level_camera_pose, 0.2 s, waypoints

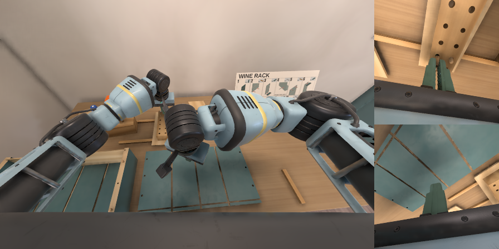R 7 399 187, 7 99 15, -91 0 42, 0. L -118 471 487, -2 98 18, -100 -1 -9, 6. Base. Head 0 50. Camera 565, 0 77 64, 100 0 0
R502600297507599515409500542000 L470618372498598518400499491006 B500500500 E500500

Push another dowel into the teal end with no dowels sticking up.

L470608372498598518400499491000
